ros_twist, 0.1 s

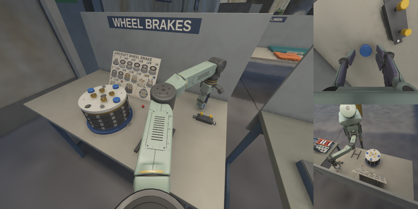R 760 -386 51, 0 0 -100, -49 87 0, 56. Base. Head -8 40. Camera 240 -11 510, 76 -10 -64, -13 -99 0

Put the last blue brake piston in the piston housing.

twist: {linear: {x: 0.001, y: 0.000, z: -0.033}, angular: {x: 0.00, y: 0.00, z: 0.00}}
gripper: {position: 0.046}
cmd_vel: {linear: {x: 0.000, y: 0.000}, angular: {z: 0.00}}
head: {pan: 0.00, tilt: 0.00}
